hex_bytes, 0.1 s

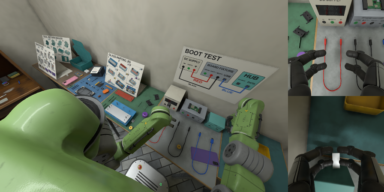R 607 660 260, 21 97 -9, -37 0 -93, 8, tips 18 -14 129, 18 10 128, -18 15 131, -18 -15 131. L 138 587 302, 27 87 42, 84 0 -55, 45, tips 18 30 131, 18 -31 131, -18 -31 131, -18 30 131. Base. Camera 703, 0 76 65, 100 0 0

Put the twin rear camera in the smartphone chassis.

8137FF7B68317F4797F1180080080080080080080080080080080080080180C80A800800800B0A8007B48008008398058008398058007BA806800800800
